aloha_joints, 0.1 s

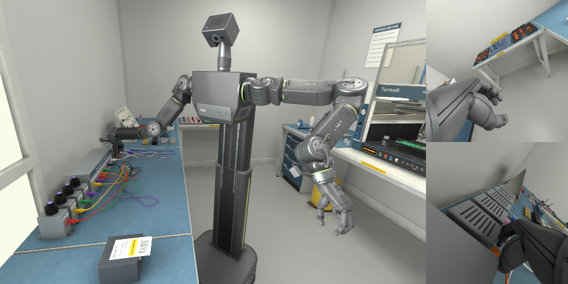R joints 16 28 63 51 -37 -67 77, 231 -725 857, 6 -5 -100, -67 -74 0, 28, tips 13 18 104, 20 59 105, 5 59 105, -8 34 52, -18 33 47. L joints 58 99 -88 113 39 -63 112, 360 559 1032, 8 -2 -100, -29 -96 0, 26, tips 13 -20 104, 20 -59 106, 5 -59 105, -8 -34 56, -18 -33 50. Torso joints 882. Base. Camera 903 563 1394, -77 -55 -31, -59 81 4
[1.018, 1.730, -1.544, 1.980, 0.687, -1.099, 1.953, 0.32, 0.013, -0.020, 0.104, 0.020, -0.059, 0.106, 0.005, -0.059, 0.105, -0.008, -0.034, 0.056, -0.018, -0.033, 0.050, 0.286, 0.486, 1.093, 0.894, -0.651, -1.172, 1.349, 0.35, 0.013, 0.018, 0.104, 0.020, 0.059, 0.105, 0.005, 0.059, 0.105, -0.008, 0.034, 0.052, -0.018, 0.033, 0.047, 0.882, 0.000, 0.000, 0.000]

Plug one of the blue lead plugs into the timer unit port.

[1.017, 1.730, -1.544, 1.980, 0.687, -1.098, 1.953, 0.32, 0.013, -0.020, 0.104, 0.020, -0.059, 0.106, 0.005, -0.059, 0.105, -0.008, -0.034, 0.056, -0.018, -0.033, 0.050, 0.264, 0.455, 1.106, 0.981, -0.637, -1.210, 1.312, 0.35, 0.013, 0.019, 0.105, 0.020, 0.060, 0.105, 0.005, 0.059, 0.105, -0.008, 0.034, 0.054, -0.018, 0.033, 0.048, 0.882, 0.000, 0.000, 0.000]
